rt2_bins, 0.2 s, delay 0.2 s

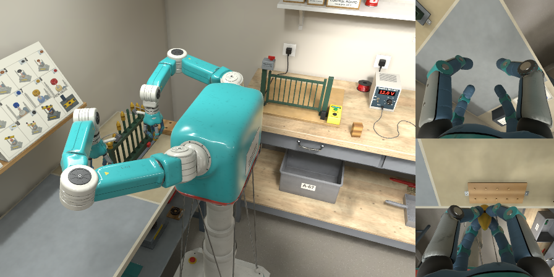R 337 -76 215, 1 0 -100, -71 -70 -1, 11, tips 0 -12 122, 12 0 123, 0 12 122, -12 0 122. L 367 278 299, -1 0 -100, -100 -7 1, 50, tips 0 32 123, 32 0 123, 0 -32 123, -32 0 123. Base. Camera -338 1038 1132, 29 -75 -59, -94 -35 -1

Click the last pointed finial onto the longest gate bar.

0 150 117 158 128 128 128 255 128 128 128 128 128 128 128 128 128 128 128 128 128 128 128 128 128 128 153 128 128 128 128 128 128 128 128 128 128 128 128 128 128 128
